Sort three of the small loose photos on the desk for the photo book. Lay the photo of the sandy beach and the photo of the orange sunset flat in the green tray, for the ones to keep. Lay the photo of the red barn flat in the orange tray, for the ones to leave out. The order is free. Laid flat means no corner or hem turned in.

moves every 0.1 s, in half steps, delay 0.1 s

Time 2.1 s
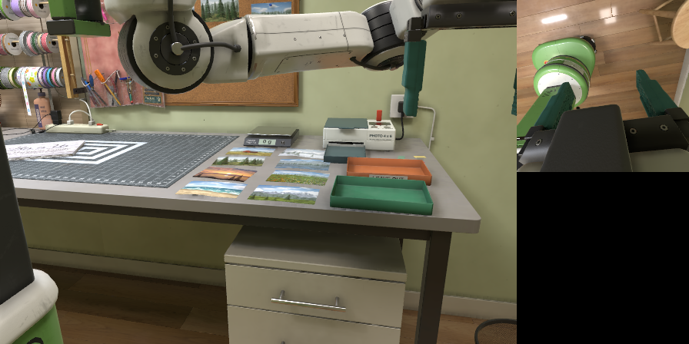C517 R554517348500600500597500477094e556495422

hold
R498506512500506500500e493496515
R493516531500516500500e481492541
R490528555500526500500e465486570
R487536571500534500500e447474595
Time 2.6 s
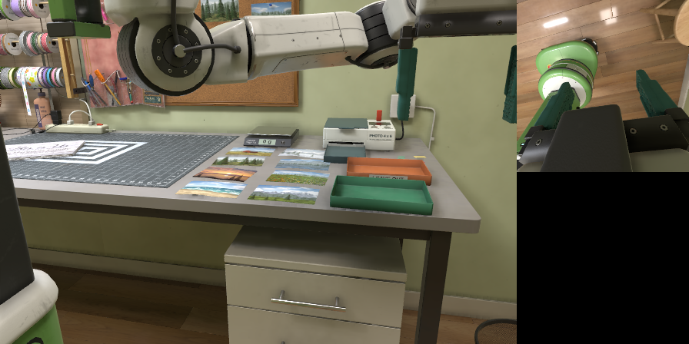C517 R553520354500600500594500467094e552493430

R485544583500536500500e433472604
R481546590500538500500e418466607
R480550594500538500500e406466605
R478548595500536502500e404488596
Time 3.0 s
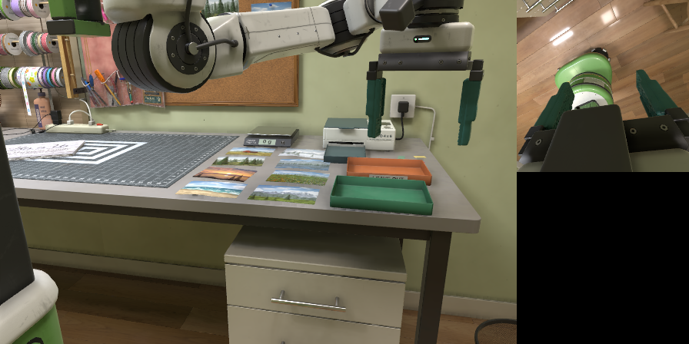C517 R550530373501600500582500443094e535487452

R472546594500536502500e409526583
R466546591500538500500e409548575
R461544590500538500500
R457542589502536500500e388526564
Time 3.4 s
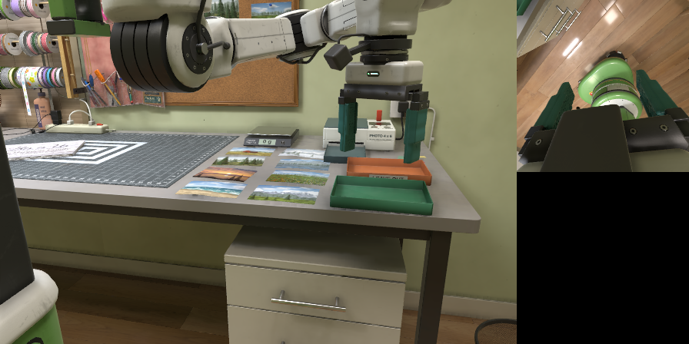C517 R543540392500600499564499423094e515494469

R451540588502536500500e375506557
R445536586502538500500e369516548
R439532585500538500500e363532539
R434530580500536500500
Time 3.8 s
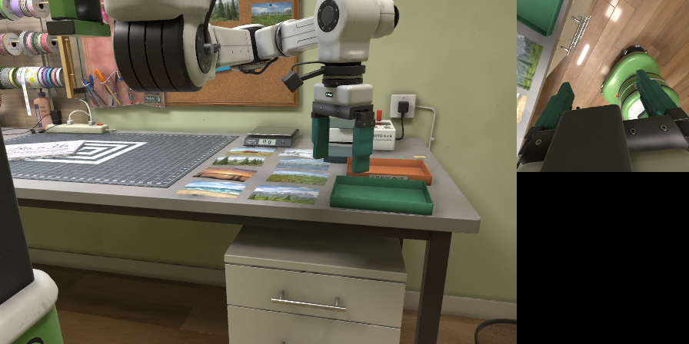C517 R532548410500600500541500409094e487499479

R431528577502536500500
R427526575502538500500
R422524571502538502500
R418522569500536502500
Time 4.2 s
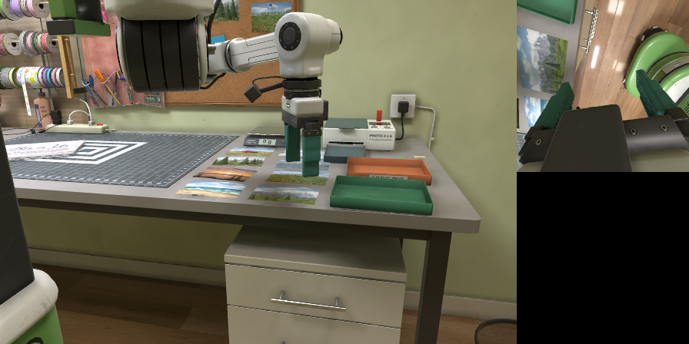C517 R516554426500600500515500401094e454506480

R418520569500536500500e339514452
R416520568502538500500
R417520566502538500500
R418522567500538500500
